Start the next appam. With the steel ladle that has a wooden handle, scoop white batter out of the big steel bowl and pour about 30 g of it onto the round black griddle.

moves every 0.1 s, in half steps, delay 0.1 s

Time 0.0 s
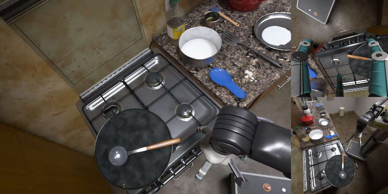C561 R525650275501600500401501516142t500418647i571541647m429541647e547589263

hold
R494500498499502504500t500504500i497498500m503498500
R486500498496504507500t500507500i494496500m506497500
R474498496492506512500t500510500i492495500m508495500
R463496497488510517500t500510500i491495500m509495500
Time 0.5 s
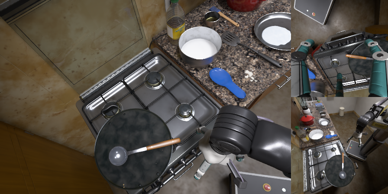C561 R523650275497600498402498518137t500424647i566538647m434538647e547589263

R455494496486512523500t500509500i491495500m509495500
R449490496483514526500t500507500i491495500m509495500
R444484497482516530500t500505500i491495500m509495500
R442480498482516530500t500505500i491495500m509495500
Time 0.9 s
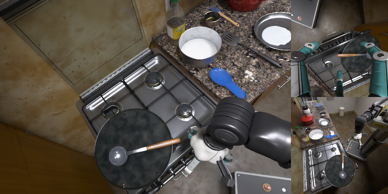C561 R513648273481597489405484528112t500435647i555532647m445532647e547589267

R443476500482516530500t500506500i491495500m509495500
R444472505482516530500t500507500i491495500m509494500
R447468508482516530500t500508500i490495500m510494500
R449466509482514530500t500508500i490494500m510494500
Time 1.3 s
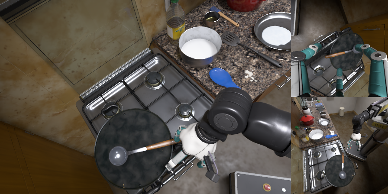C561 R500643274459589480414470541091t500442647i545526647m455526647e547589271

R450462511482516530500t500508500i490494500m510494500
R451458516482516530500t500508500i490494500m510494500
R452454518482516530500t500508500i490494500m510494500
R455452521482516530500t500509500i490494500m510494500
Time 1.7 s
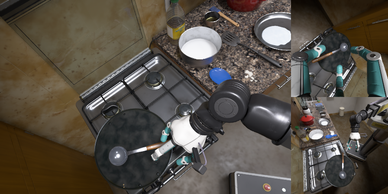C561 R489635276439576475427459555067t500452647i533519647m467519647e547589276

R458450524482516530500t500510500i495497500m505497500
R460448525482514530500t500511500i495497500m505497500
R464444528482514530500t500511499
R468442534482516530500t500502499i497498499m503499499
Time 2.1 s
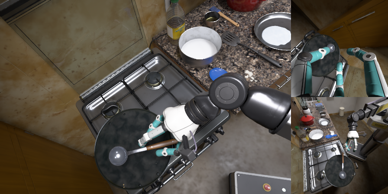C561 R480624281423558474442454567047t500464647i525515647m475514647e548589281

R474446534483516526500t500507498i490494496m510495496
R478452529486514525500t500502500i499500499m501500499
R484460524489510520500t500504501i501501501m499501501
R489468520491508514500t500499500i503502501m497501501
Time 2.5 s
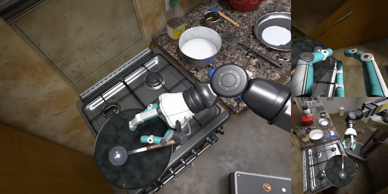C561 R474614288411540477459453578035t500470646i520512645m480512645e548589285

R494480513495504509500t500505499i494496498m506496498
Rt500502500i501501500m499501500
hold
hold
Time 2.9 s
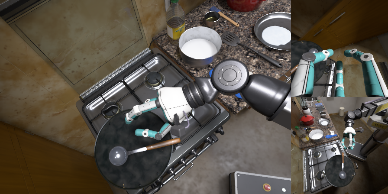C561 R473610290409535478463453580033t500473646i520512645m480512645e549589287

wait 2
R500502500
R500508500e500508500
R500516500e500518500
R500526500e502528501
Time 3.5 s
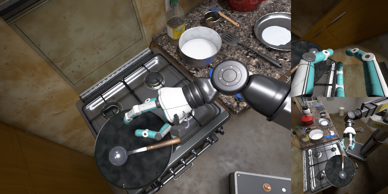C561 R473611290409535478463453580038t500473646i523514646m477514646e548589287

R502534501e502536501
R502542501e500542500
R500550500e500544500
R500556500e498546499
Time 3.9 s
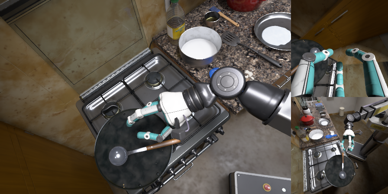C561 R473616290409535478463453580038t500473646i523514646m477514646e549596287

R500558500e498546499
R500554500e498546499
R500554500499500504500e498546499
R500552500e501546498
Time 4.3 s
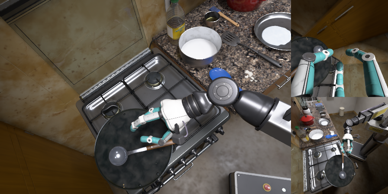C561 R473628290409537479462453580038t500473646i523514646m477514646e548606287

R500550500e501546498
R500550500e501546498
R500550500e501546498
R502552501e501546498
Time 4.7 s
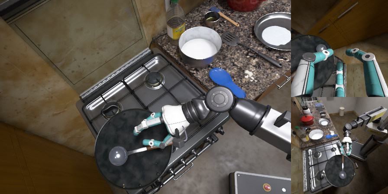C561 R473637290409536479462453580038t500473646i523514646m477514646e548616287

R502552501e501546498
R500552500e500546500
R500552500e498546499
R500552500e501546498
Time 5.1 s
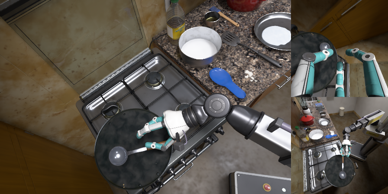C561 R473648290409536479462453580038t500473646i523514646m477514646e548626287

R500552500e501546498
R500554500e499546497
R500552500e501546498
R501552498e501546498
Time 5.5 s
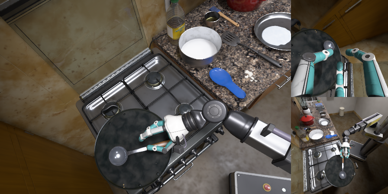C561 R473658290409537479462453580038t500473646i523514646m477514646e548636287

R500550500e501546498
R500554500e500546500
R502552501e500546500
R502550501e501546498
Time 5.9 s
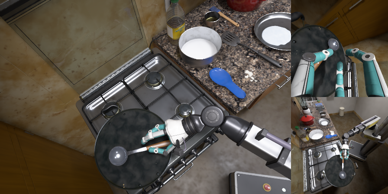C561 R473667290409536479462453580038t500473646i523514646m477514646e548646287

R500550500e500546500
R500550500e500546500
R500546500e501546498
R500540500e503546499
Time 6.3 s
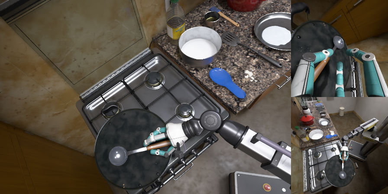C561 R473678290409536478462453580038t500473646i523514646m477514646e548656287

R500530500e503534499
R500520500e501520498
hold
hold
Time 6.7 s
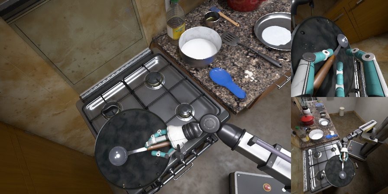C561 R473685290409535478463453580038t500473646i523514646m477514646e549663287

hold
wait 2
R504502501
R505504504501498498500
R506506506
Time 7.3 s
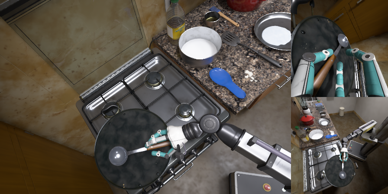C561 R473685290409535478463453580038t500473646i523514646m477514646e549663287

R506508508501498496500
R508508507501496496500
R508506507502496494500
R506508506
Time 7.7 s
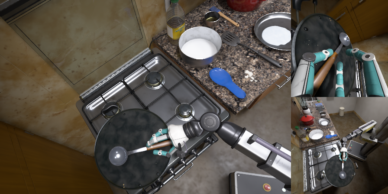C561 R475686291410537477461453579038t500473646i523514646m477514646e549664289

R504508506499498496500
R504510506500498494500
R503510505502498494500
R502510501502498494500
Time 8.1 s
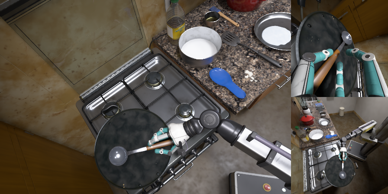C561 R476688293412540475458455578038t500473646i523514646m477514646e549664291

R502512501502500494500
R500510500502500494500
R500508500502500494500
R500510500502500494500
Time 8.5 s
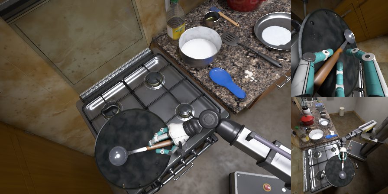C561 R476691293413544476456455578038t500473646i523514646m477514646e548664291

R500510500502500494500
R500510500502500494500
R500510500502500494500
R500510500502500494500
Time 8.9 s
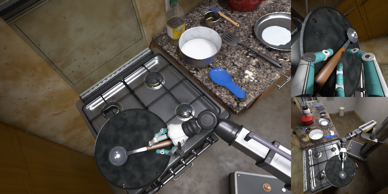C561 R476692293415547476454456577038t500473646i523514646m477514646e547664291

R499498502499500502500
Rm498498500
R499496502499500502500t500496502m497498501
Rt500499501m499499501
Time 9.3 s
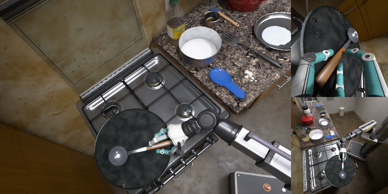C561 R476693293415547476454456577037t500474646i523514646m477514646e547664291

R500500500
hold
Rt500503500i499499501m502499500
Rt500506500i497498501m505497500
Ri496497500
Rt500506500i495497500m505497500
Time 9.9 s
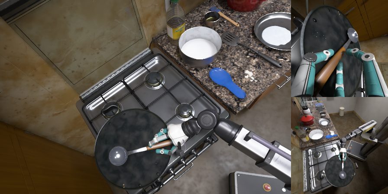C561 R476693293415547476454456577036t500475647i523514647m478513647e547664291

Rt500506500i495497500m505497500
Rt500506500i495497500m505497500
Rt500506500i495497500m505497500
Rt500501499i495497499m501499499
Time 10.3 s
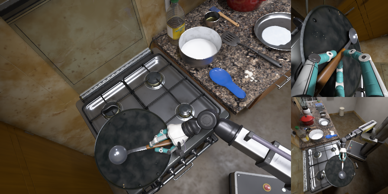C561 R476693293415547476454456577021t500483647i517510647m484510647e547664291

Ri495497500
Ri495497500
Ri496497500
Rt500502499i498499499m503499499
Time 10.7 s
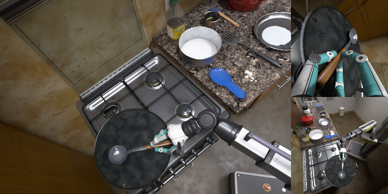C561 R476693293415547476454456577016t500483647i512507647m484509647e547664291

Rt500506497i494497496m508496496
Rt500509496i491495494m511494495
hold
Rm510494495
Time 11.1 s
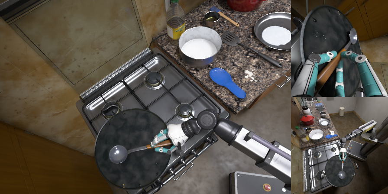C561 R476693293415547476454456577014t500484646i510506646m485509646e547664291

hold
Ri491495495
Rt500508497i491494495
Ri491494494m511493494
R500492500t500509496e500492500
R500482500i490494494e500480500
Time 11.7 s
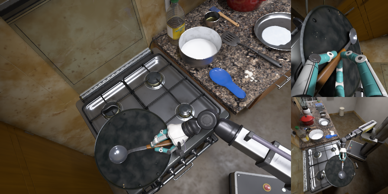C561 R476693293415547476454456577013t500484646i510506646m485508646e547664291

R500468500e500468500
R500458500t500510496m512493494e501460498
R500448500e503454499
R503440499i493495496m512492494e504452499
